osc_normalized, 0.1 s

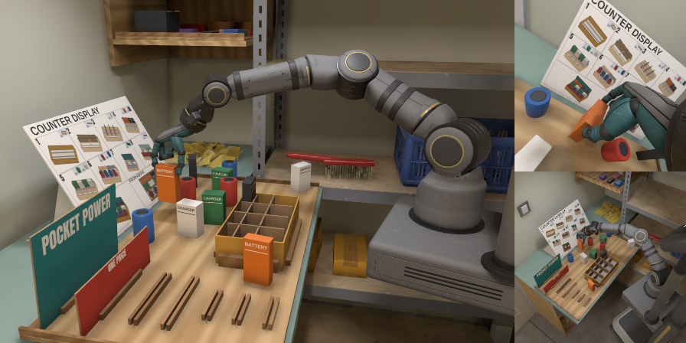R 655 191 142, -3 20 -98, 99 14 0, 30, tips 13 9 104, 12 68 105, 6 37 55. Base. Camera 5 933 461, 46 -83 -32, -87 -48 1

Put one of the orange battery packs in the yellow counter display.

[-0.089, 0.009, 0.042, -0.001, -0.004, 0.194, 0.62, 0.000, 0.000, 0.000, 0.000, 0.000, 0.000, 0.000, 0.006, -0.010, 0.000, 0.000, 0.000]
